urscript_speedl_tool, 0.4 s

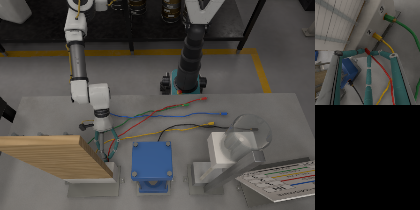R -215 881 240, 1 77 -64, -2 64 76, 18, tips 0 -17 200, 7 13 199, -8 12 199. Base. Camera 1738, 0 87 50, 100 0 0

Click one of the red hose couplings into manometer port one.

speedl(in_tool([0.003, 0.046, -0.010, 0.00, 0.00, 0.00]), a=5)
rq_move(243)
set_thumb([0.000, 0.000, 0.000])
set_index([0.000, 0.000, 0.000])
set_middle([0.000, 0.000, 0.000])
set_base([-0.001, 0.000, 0.000])
